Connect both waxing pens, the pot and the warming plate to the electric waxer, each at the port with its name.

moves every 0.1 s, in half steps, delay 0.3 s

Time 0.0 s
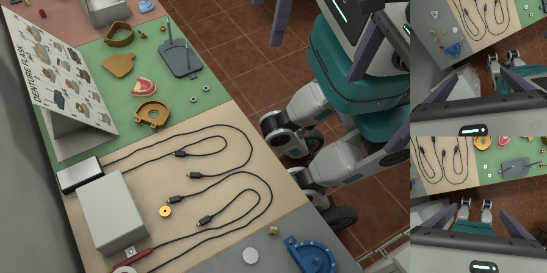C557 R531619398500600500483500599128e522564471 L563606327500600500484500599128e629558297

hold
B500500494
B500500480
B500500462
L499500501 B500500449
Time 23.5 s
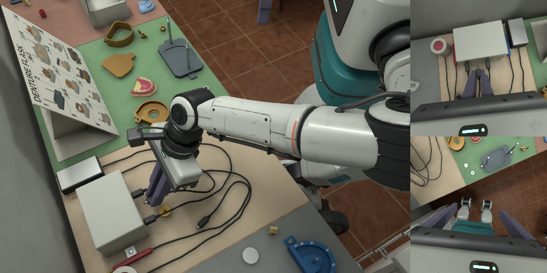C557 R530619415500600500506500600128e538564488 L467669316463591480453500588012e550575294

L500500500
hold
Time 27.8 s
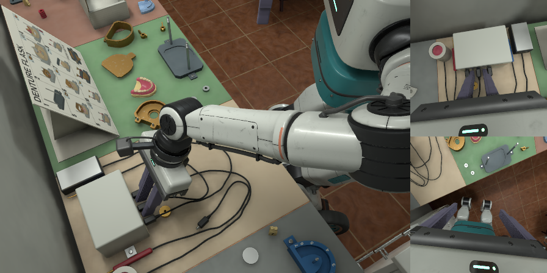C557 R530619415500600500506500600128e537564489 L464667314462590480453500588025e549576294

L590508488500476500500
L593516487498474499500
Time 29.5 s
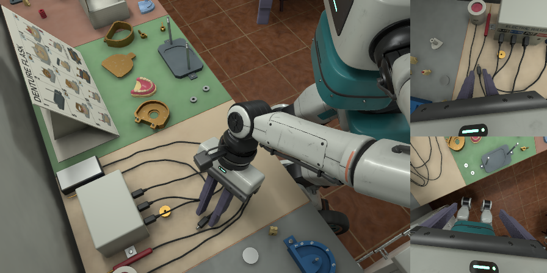C557 R530619415500600500506500600128e537564488 L496676308471591469428500569025e564581283

L500502500
L500502500500500500475
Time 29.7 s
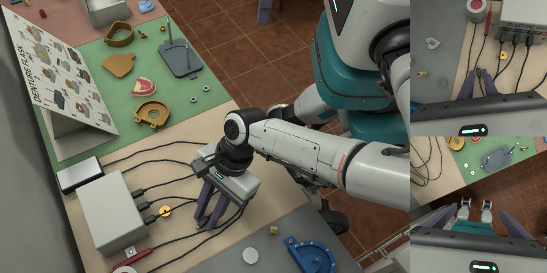C557 R530619415500600500506500600128e537564488 L495678307471591469428500570025e563581283

hold
hold
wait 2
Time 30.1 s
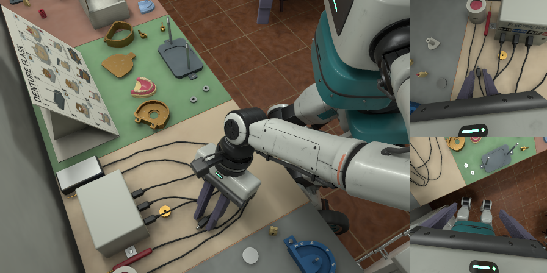C557 R530619415500600500506500600128e537564489 L495678307471591469428500570025e563581283

L500500500
hold
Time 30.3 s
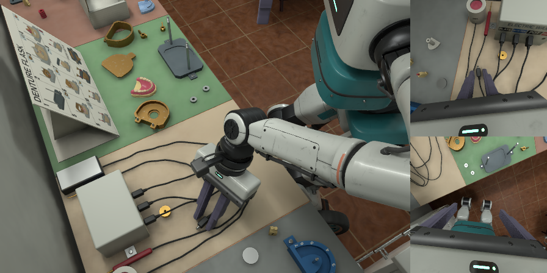C557 R530619415500600500506500600128e537564489 L495678308471591469428500570013e563581283

hold
L495480504500502500500
L489460507500506500500
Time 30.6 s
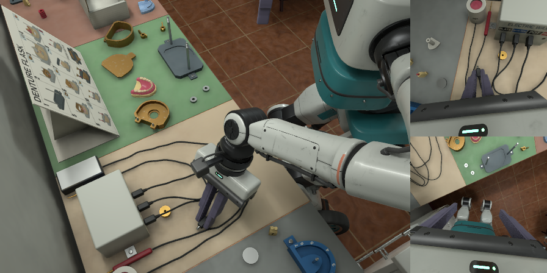C557 R530619415500600500506500600128e537564489 L495678307471591469428500570012e563582283

L475446517500510500500
L462442528500514500500
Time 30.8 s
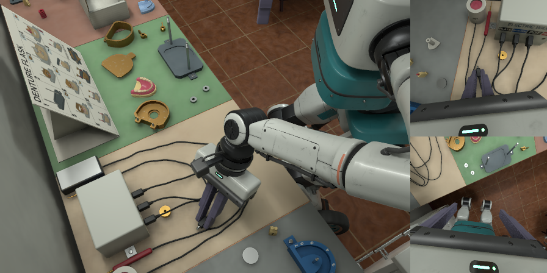C557 R530619415500600500506500600128e537564489 L494675308470591470429500571012e564581283

L447456540500516500500
L436478547500516500500
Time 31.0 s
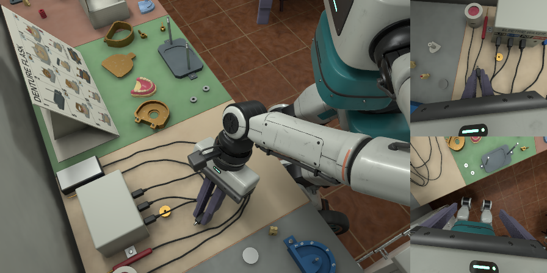C557 R530618415500600500506500600128e537564489 L492670309469591471431500573012e564578284

L432492552500516500500
L431498554502518501500
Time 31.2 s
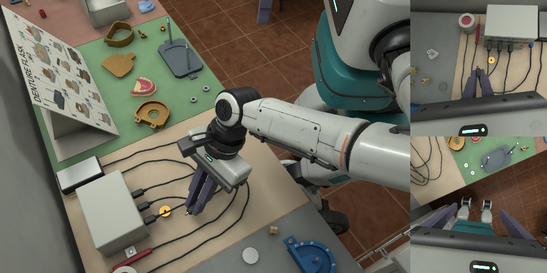C557 R530618415500600500506500600128e537564488 L487665314468591473436500577012e561574288

L431500554502518501500
L432502552502516501500
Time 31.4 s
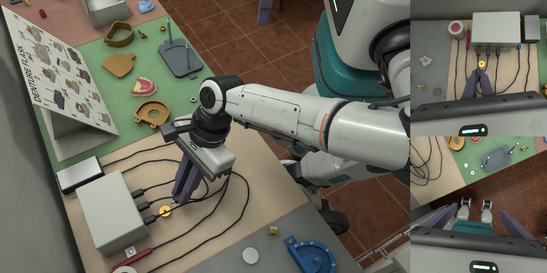C557 R530619415500600500506500600128e537564488 L479664319467591474440501580012e554571293

L437512541501514503500
L446522526501512503500
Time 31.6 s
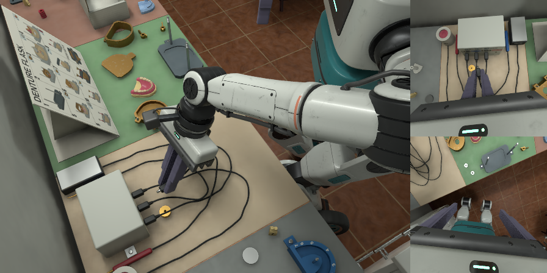C557 R530618415500600500506500600128e537564488 L472664325465591477446501584012e547570299

L464526508
L479524496
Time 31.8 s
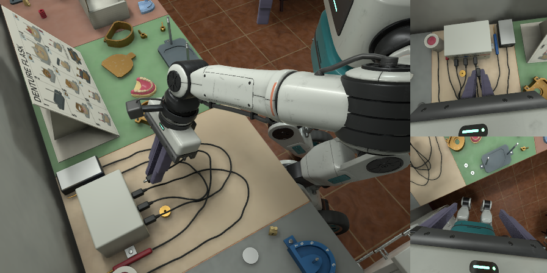C557 R530619415500600500506500600128e538564488 L464665330464591479451501587012e542571303

L490516494
hold
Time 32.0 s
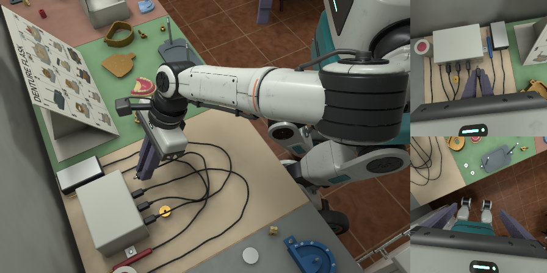C557 R530619415500600500506500600128e537564488 L460669331463591480453500588012e539573305

hold
hold
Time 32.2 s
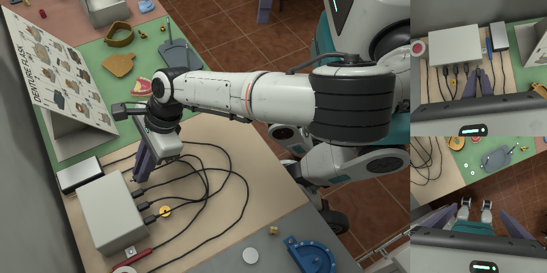C557 R530619415500600500506500600128e537564488 L459670331463591480453500588012e537574306

L497500498e499508494
L493500496
L492500495
